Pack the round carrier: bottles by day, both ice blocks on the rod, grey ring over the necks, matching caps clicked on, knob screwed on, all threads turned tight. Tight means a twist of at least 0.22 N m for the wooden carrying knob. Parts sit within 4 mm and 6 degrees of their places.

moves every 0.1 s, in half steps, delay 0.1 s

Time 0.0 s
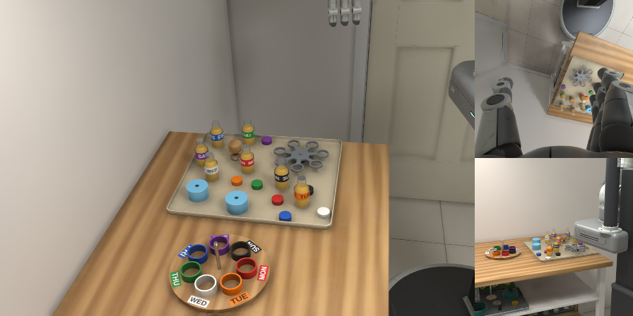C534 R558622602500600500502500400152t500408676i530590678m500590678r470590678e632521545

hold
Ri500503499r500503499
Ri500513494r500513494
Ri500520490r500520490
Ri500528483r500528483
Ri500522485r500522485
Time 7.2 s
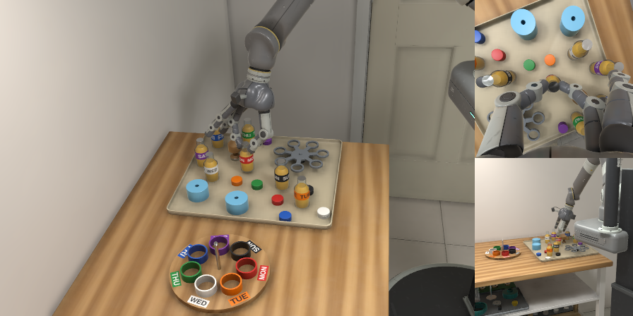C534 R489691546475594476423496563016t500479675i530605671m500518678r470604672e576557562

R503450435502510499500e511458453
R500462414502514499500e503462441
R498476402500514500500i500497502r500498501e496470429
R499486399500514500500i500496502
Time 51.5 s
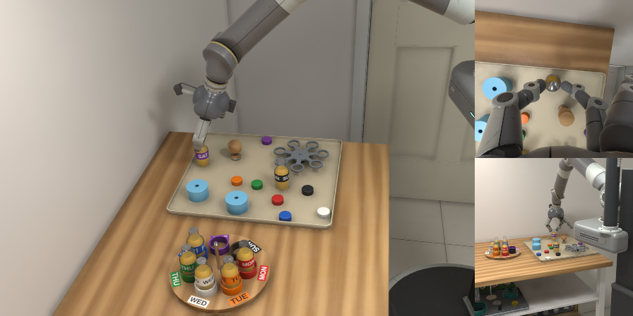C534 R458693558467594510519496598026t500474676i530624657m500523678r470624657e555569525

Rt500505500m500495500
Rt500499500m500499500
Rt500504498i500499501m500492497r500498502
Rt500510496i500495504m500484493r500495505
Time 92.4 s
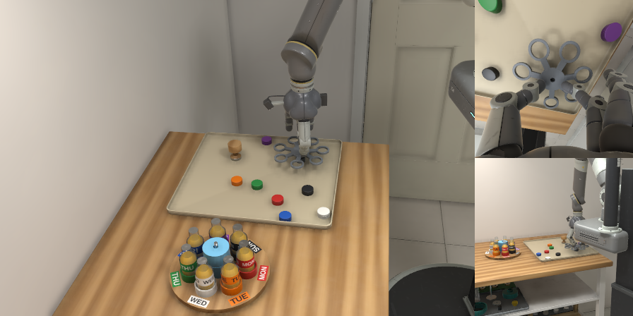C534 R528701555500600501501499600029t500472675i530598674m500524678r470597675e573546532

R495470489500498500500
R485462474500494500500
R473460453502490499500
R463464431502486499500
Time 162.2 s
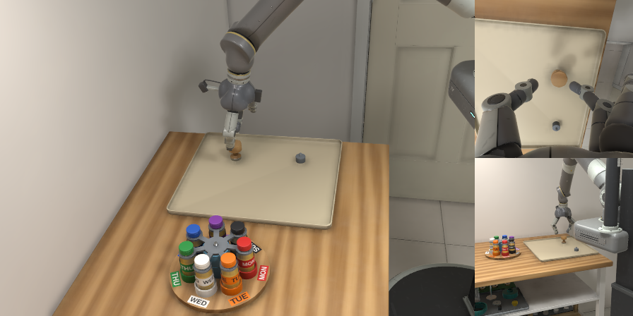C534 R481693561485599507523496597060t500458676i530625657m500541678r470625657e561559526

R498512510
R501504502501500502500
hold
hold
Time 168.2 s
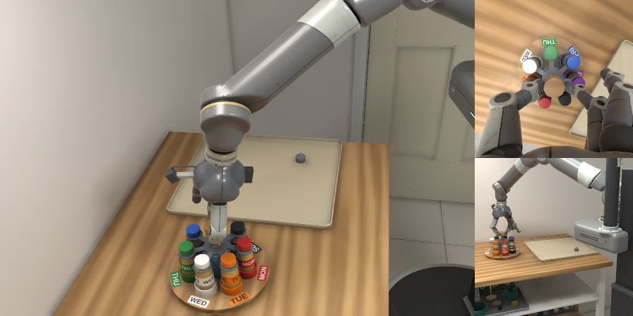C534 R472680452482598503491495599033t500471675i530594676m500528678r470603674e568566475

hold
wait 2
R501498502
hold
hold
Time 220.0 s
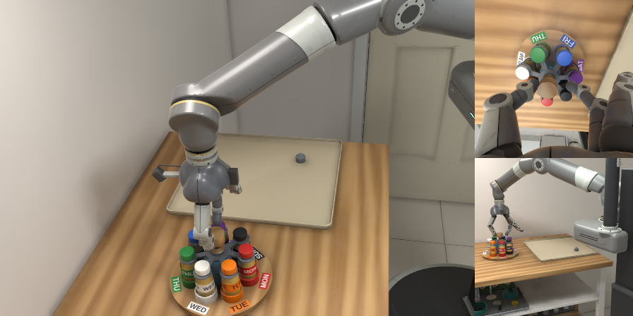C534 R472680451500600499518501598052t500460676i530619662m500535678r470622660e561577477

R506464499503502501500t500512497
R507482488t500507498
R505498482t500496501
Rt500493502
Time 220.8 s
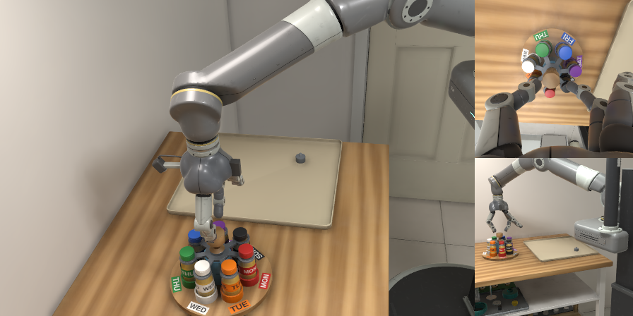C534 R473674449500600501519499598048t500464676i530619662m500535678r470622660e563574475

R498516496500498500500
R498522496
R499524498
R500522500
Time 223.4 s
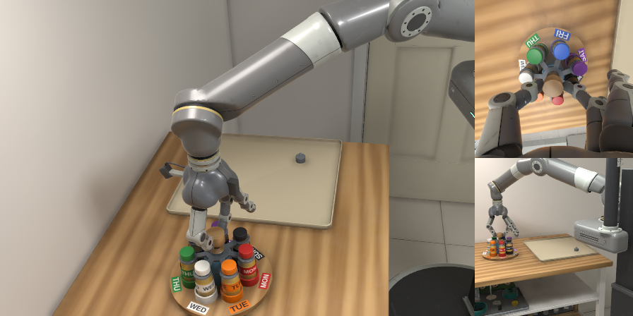C534 R473681448500600501548499588033t500469675i530604672m500525678r470603673e563579473

R500500500498516501500i500495503
R500500500498516501500i500495503
R502500499500516500500i500495502
R502500499500522500500i500498501
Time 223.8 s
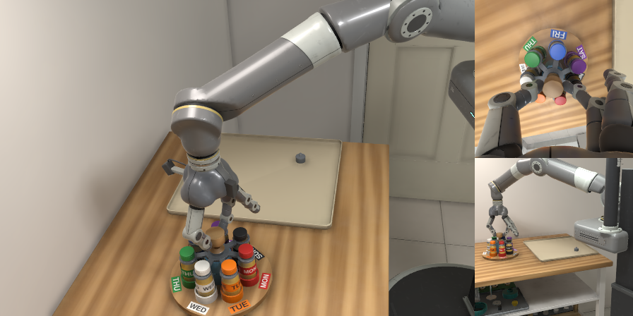C534 R473681448500600500557500582033t500469675i530599675m500525678r470607671e563579472

R504500498499534498500
R504500498499534498500i500498500
R505500496500526500500i500498500
R506500493500518500500
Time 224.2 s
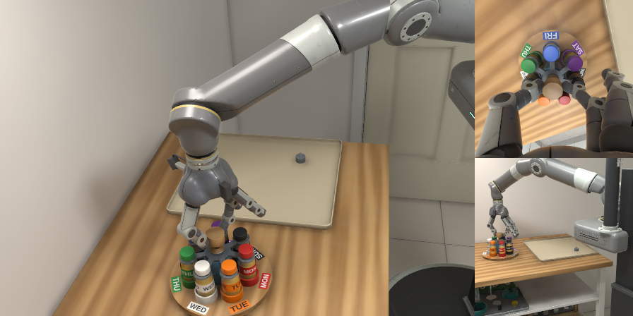C534 R472681449500600501573499568031t500470675i530595676m500524678r470608670e563580471

R507500492500514500500
R506500493498514501500
R506500493497516499500
R506500493499514498500
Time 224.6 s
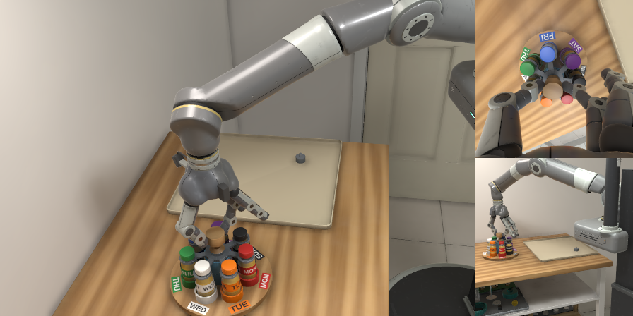C534 R472681449500600501580500560031t500470675i530595676m500524678r470608670e563579470

hold
hold
R507500490498514501500
R507500490498528501500
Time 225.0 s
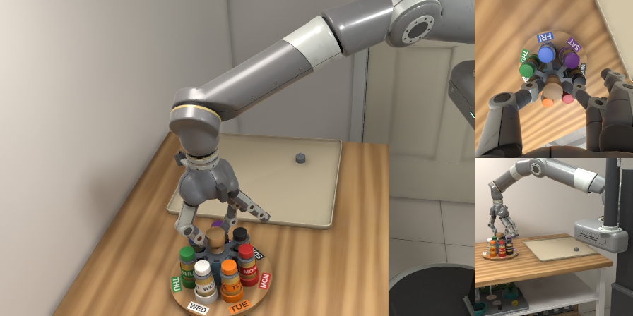C534 R472681449500600501583499556031t500470675i530595676m500524678r470608670e563580470

R507500490499532498500
R507500488499530498500
R507500486497520499500
hold
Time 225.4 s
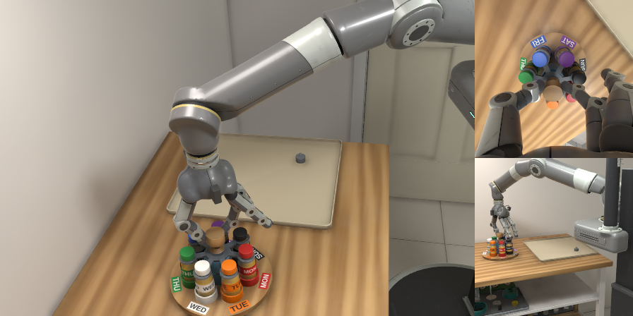C534 R472681450500600501593499537028t500472675i530595676m500523677r470608670e564581469

hold
R507500481500514500500
R507500481500528500500
R507500481498532501500
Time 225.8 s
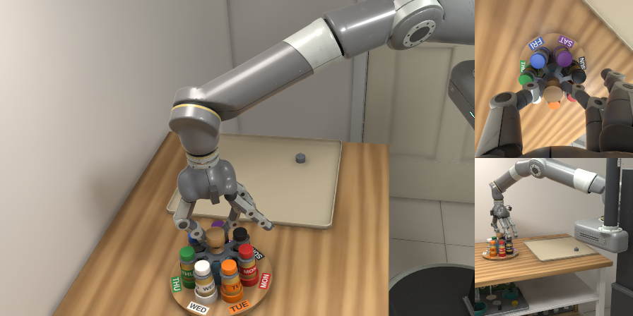C534 R472681451500600502596499528026t500473675i530595676m500522677r470608670e564581468

R506498480497530499500
R505498478497518499500
hold
hold
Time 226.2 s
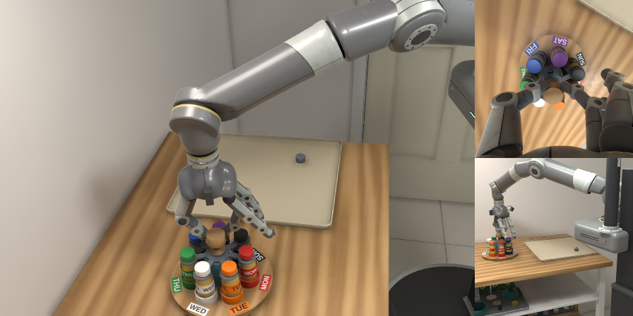C534 R473681451501600501599499511023t500475674i530595676m500521677r470608670e565582467

hold
R499500498500500500500
hold
Rt500518494i500499501m500469486
Rt500515495m500474488
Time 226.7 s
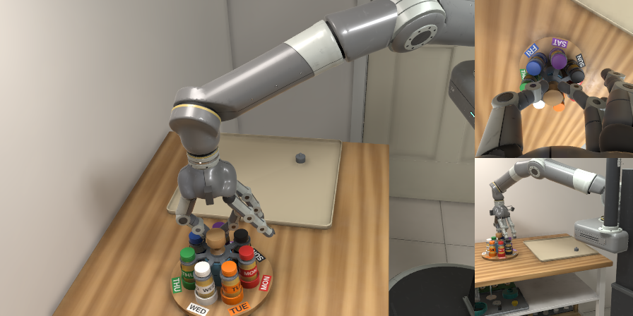C534 R473682452501600502599499511012t500480672i530595676m500515675r470608670e564582467

R502498481t500514496m500477490
Rt500512496m500480491
Rt500512496m500480491
Rm500480490
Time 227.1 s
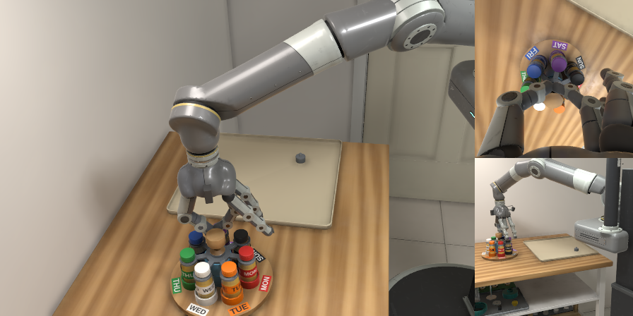C534 R472682453501600502599499511000t500487671i530594676m500505672r470608670e564581468

R502500477t500511495i500501499m500482490
R503498470t500501499i500511495m500496497r500505496
R505498464496498500500t500485503i500523486m500517504r500510493
Rt500476503i500522486m500529505r500517487
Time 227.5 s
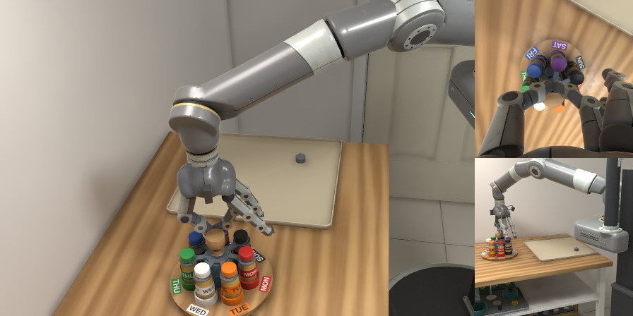C534 R473681451501600502599499511000t500486672i530601674m500506673r470609670e564582467

R504498480498494501500t500476503i500519486m500532505r500516487
R502500490498476501500t500485502m500525503
R500500500500454500500t500494501i500507495m500509501
R498500505500430500500t500499500m500499500
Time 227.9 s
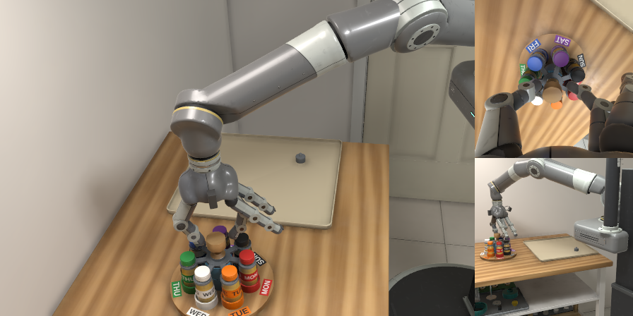C534 R473681448500600500597500524052t500463676i530623659m500538678r470623659e565581467

R499498503500414500500t500501500
R499498503499410498500m500496500
R500500500499408498500t500501500m500497500
R502500499497408499500t500502500
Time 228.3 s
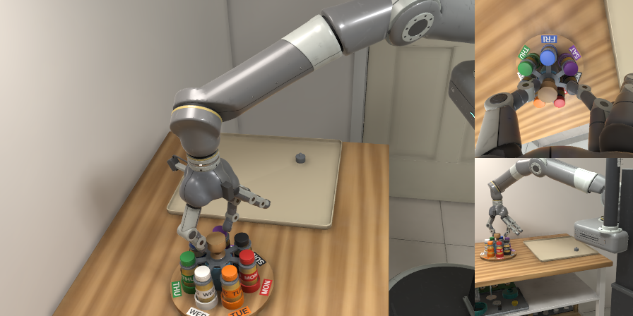C534 R472681449500600501563499578050t500462676i530625657m500535678r470623658e563580471

R508500494497408499500t500504500
R510500498500408500500t500507500
R509500505502408499500t500510499
R504500509502408499500t500511498
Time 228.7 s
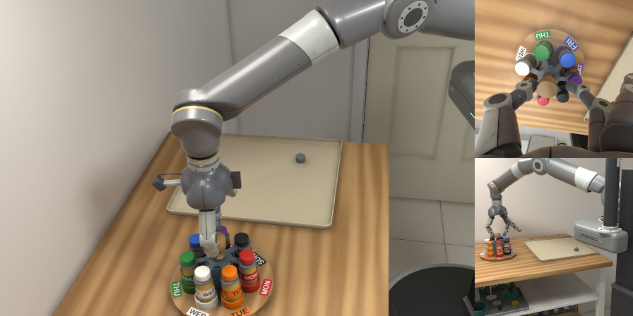C534 R473681447500600500496500600053t500458677i530625657m500534678r470623658e562578475

R500502509499408498500t500512498
R498500510499408498500t500512498
R497500512500414500500t500512498
R496500511500434500500t500512498
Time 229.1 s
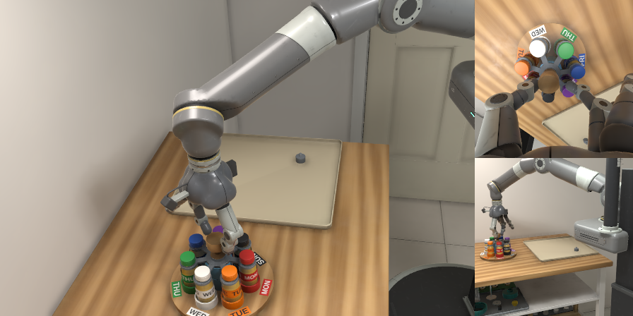C534 R474681447501600500432500573049t500462677i530625657m500534678r470623658e560577479

R496500506500454500500t500511497
R495500504500478500500
hold
hold
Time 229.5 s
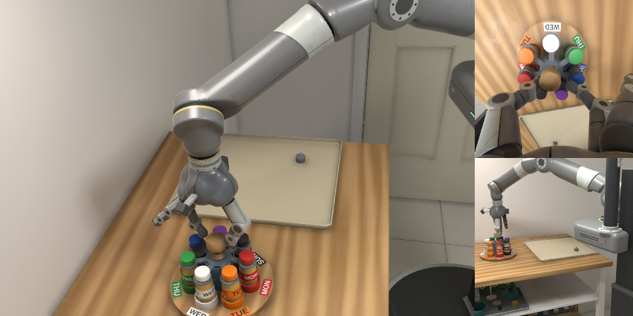C534 R474681447501600500414501550044t500466676i530625657m500534678r470623658e559577481

R496488506t500505498m500502500
R495476504t500504499
R495464498501502502500t500503499
R496458491
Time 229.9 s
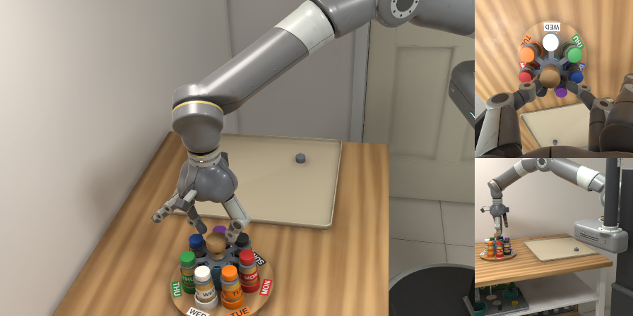C534 R474678448501600500414501551046t500465675i530625657m500535678r470623658e559576482

R497472484t500502499
R500492482t500496501
R501500488t500495501
R500500496501500502500t500495501
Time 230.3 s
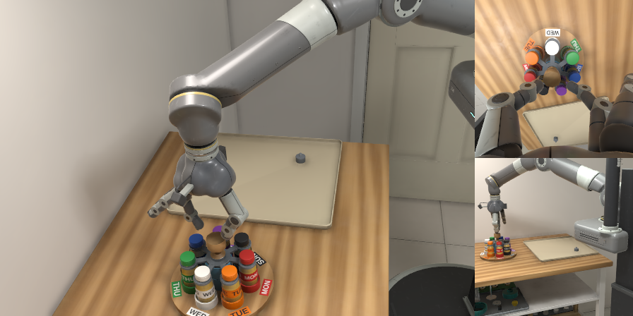C534 R473673444500600500414500551045t500467675i530625657m500535678r470623658e560575480

hold
R501500502500500500500
R500502500
R500508500
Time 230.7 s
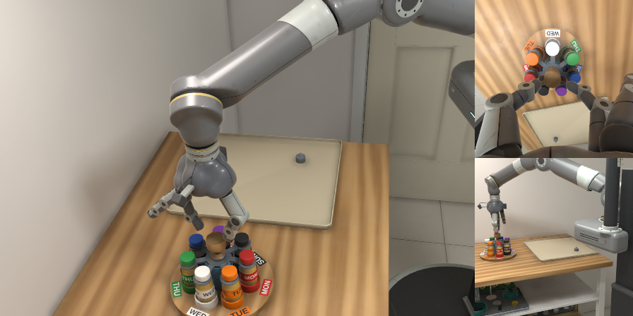C534 R473673444499600501414499551049t500463676i530625657m500535678r470623658e561575480

R502516499499500498500
R502524499
R502526499
R500524500
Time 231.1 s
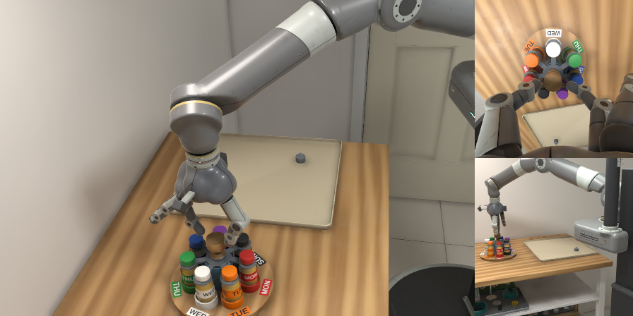C534 R473678444500600500414500551049t500463676i530625657m500535678r470623658e560577480

R500520500
hold
hold
hold
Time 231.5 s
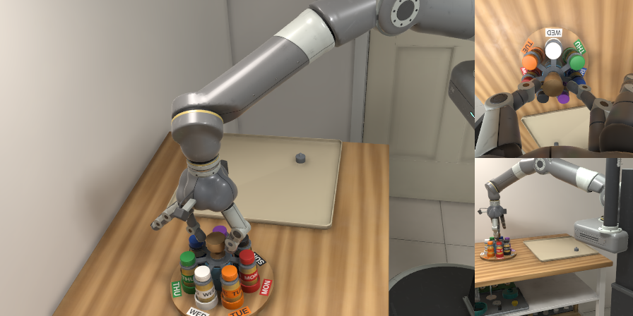C534 R473681444500600500414500551049t500463676i530625657m500535678r470623658e559579479

R500500500
hold
hold
Rt500504500m500494500r500501499
hold
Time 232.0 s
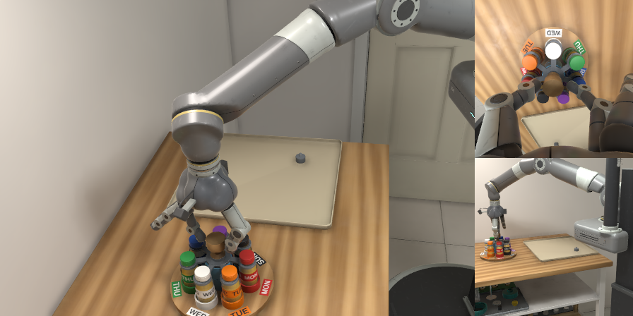C534 R473681444500600500414500551049t500463676i530625657m500535678r470623658e559579479

Rt500504500
Rt500504500m500494500r500502498
Rt500504500m500494500
Rt500499500m500494500
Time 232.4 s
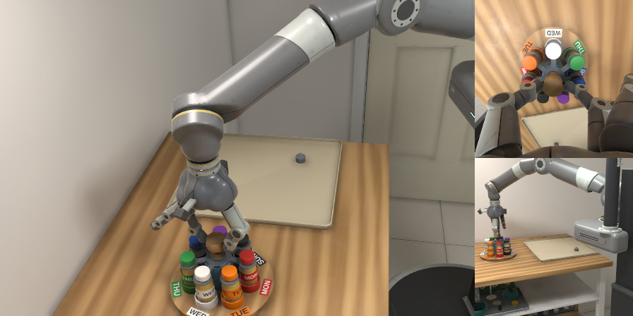C534 R473681444500600500414500551039t500467676i530625657m500529678r470623659e559579479

Rt500504499i500499501m500493498r500502498
Rt500513496i500496504m500480492r500499501
Rt500522493i500493506m500469487r500495504
Rt500523492i500491507m500467485r500492506
R501498502500510500500t500524492i500490507m500466485r500491507
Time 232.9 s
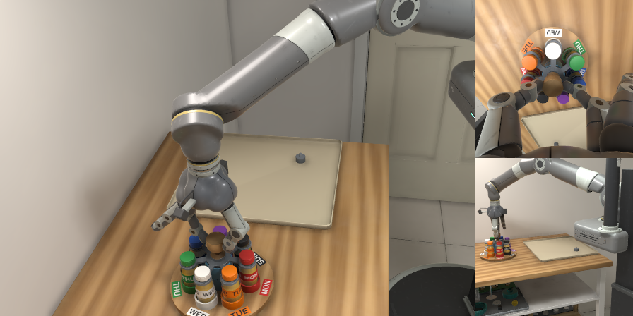C534 R473681444500600500414500551034t500468675i530621660m500525678r470620661e559579479

R501498502500528500500i500494505r500492506
R500498500500542500500i500498502r500492505
R499498498500548500500r500494504
R499500498500548500500i500499500r500495503
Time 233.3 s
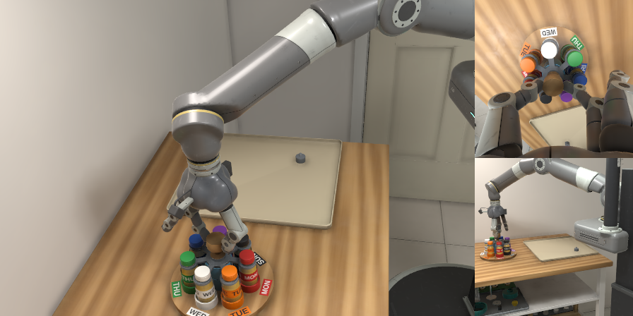C534 R473681444500600500424500565033t500469675i530609670m500525678r470610669e559579478

R501500502500548500500r500494503
R504500503500550500500
R506500504500550500500
R507500506500548500500t500522492i500505497r500495502
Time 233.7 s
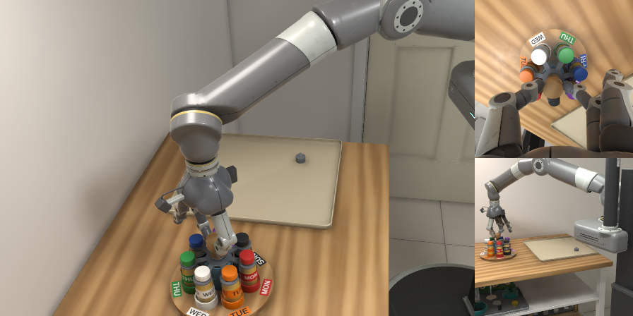C534 R472681443500600500452500588032t500470675i530603673m500525678r470602673e560579476

R509500505501548497500
R508500503501548497500r500495502
R507500501500550500500
R512500501500550500500
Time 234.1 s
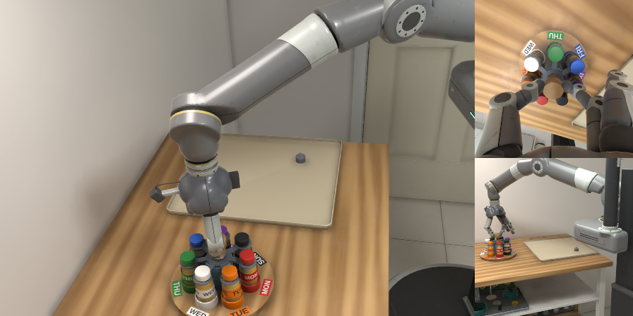C534 R472681444500600500486500599031t500471675i530607671m500525678r470597675e561580474

R513500500499548498500
R514502498499548498500
R511500495499548498500
R514500491499548498500
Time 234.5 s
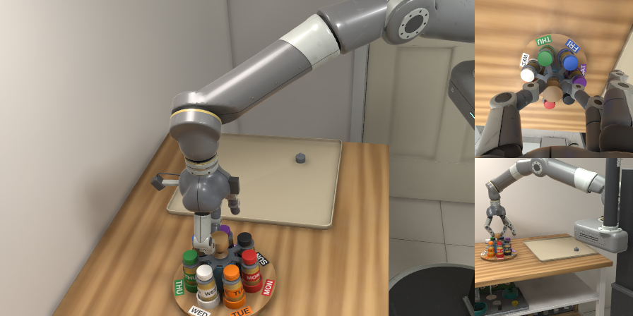C534 R472681445499600500522500598025t500473674i530608671m500522677r470596676e562580473

R515500489499548498500
R516500486499546498500t500518494m500469486r500499501
R513500485499546498500
R512498483497546499500
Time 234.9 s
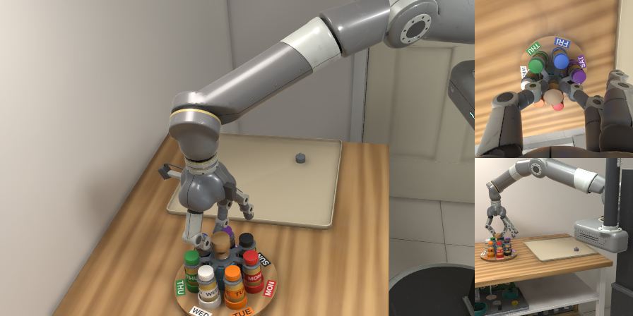C534 R472681446499600501555499583016t500479673i530608671m500518676r470596676e563581471

R511498482497546499500t500514495m500470486
R509498482497536499500t500514495m500476488
R506498489t500512496m500481491
Rt500512496m500480491
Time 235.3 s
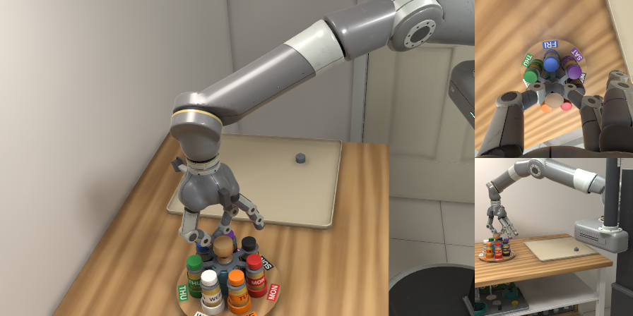C534 R473681445500600501579500561000t500487671i530608671m500505672r470595676e564581469

R505500487500500500500t500512496
Rt500513495m500478489
Rt500497504i500517486m500504505r500530480
hold
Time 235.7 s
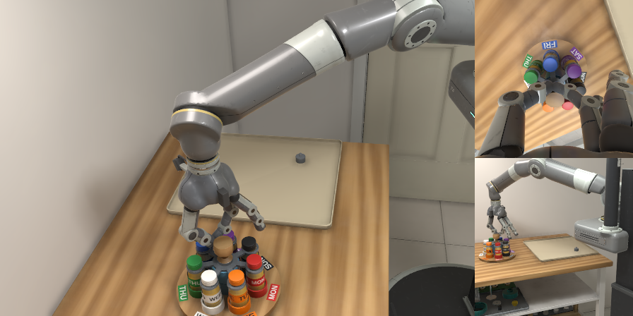C534 R473681445499600501580500560000t500488672i530608671m500505673r470595676e564581468

R506502489t500499503m500503504
R508504489499506498500t500503501m500499502
R508504489499520498500t500504500m500499501
R508504489499522498500t500505500
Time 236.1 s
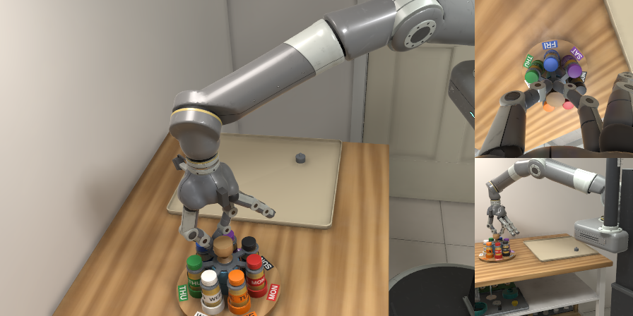C534 R472681445499600501582500558000t500485676i530619662m500507677r470624657e564581468

Rt500506498i500505496m500493497r500499501
Rt500514493i500502499m500480490r500495505
R502500499500500500500t500521489i500497502m500469482r500493506
Rt500522488i500492506m500467480r500493506
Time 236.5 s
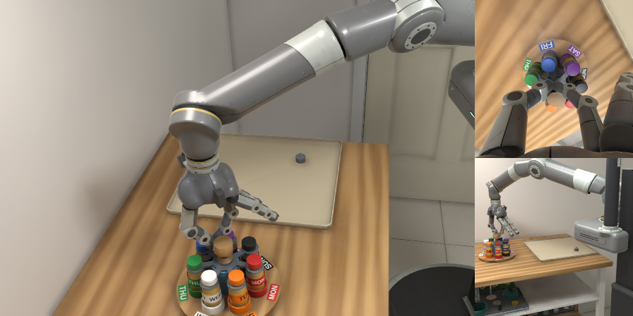C534 R472681446500600501587500549000t500488676i530621660m500506677r470624658e564582468

Rt500520489i500492506m500469481r500492506
Rt500519489i500492506m500470481r500492506
Rt500518489i500492505r500492506
Rt500517490i500492505m500473483r500492505
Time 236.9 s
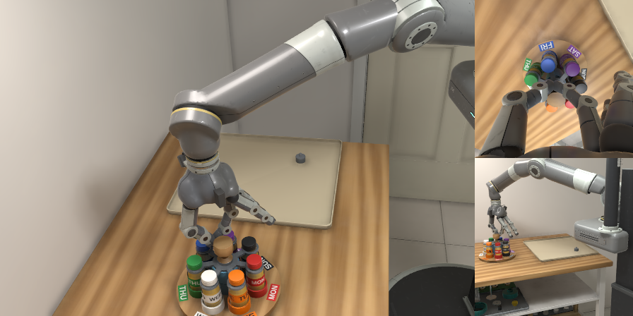C534 R472681446500600501587500549000t500489675i530612667m500506677r470614666e564582468

R500500496500508500500t500511493i500492505m500481489r500492505
R500500496500522500500t500505496i500492505m500490494r500492505
R502500495500530500500t500499499i500492505m500499499r500492505
R502500495500530500500t500497500i500495502m500502501r500494503
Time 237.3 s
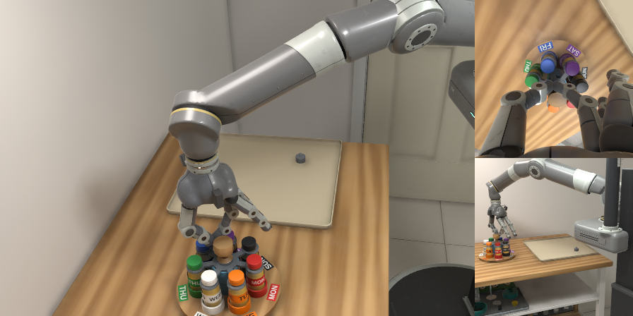C534 R472681446500600501591500542000t500488674i530603673m500506676r470605672e564582467

R502500495500522500500i500503498m500502501r500502499
R504500494t500500499i500507495m500499500r500506496
Rt500510496i500508495m500485493r500507495
Rt500518492i500503498m500473485r500504497
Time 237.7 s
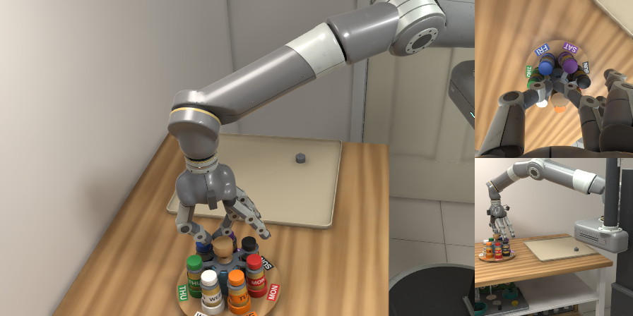C534 R472680446500600502596500527000t500485674i530602673m500508677r470603673e564583466

Rt500519491i500496502m500471483r500497502
Rt500511495i500491504m500480489r500492504
Rt500491502i500507496m500507502r500507496
R501500493497510499500t500494502i500524484m500506502r500522484
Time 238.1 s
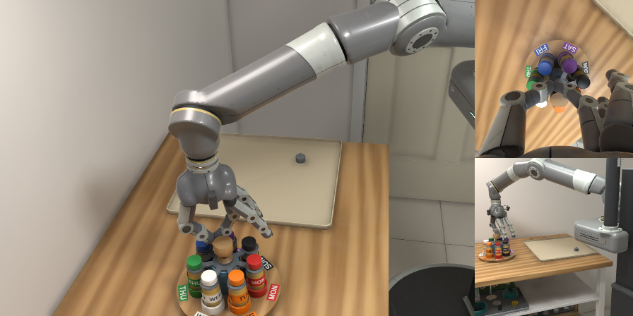C534 R472681446500600502596500527000t500489673i530601673m500506676r470603673e565583466

R503500492497522499500t500494502m500505502
R506500493500528500500m500502502
R505500491500530500500
R504502489499522498500t500500501m500500501
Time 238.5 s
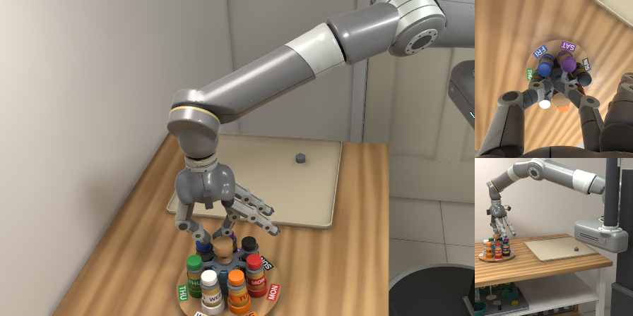C534 R472680447500600501599500513003t500483675i530623658m500509678r470623658e565583466

R503502488499510498500t500497500m500500499
Rt500507497i500498502m500486493r500496503
R505502487t500516492i500494505m500474485r500493506
Rt500520490i500491508m500468481r500492506
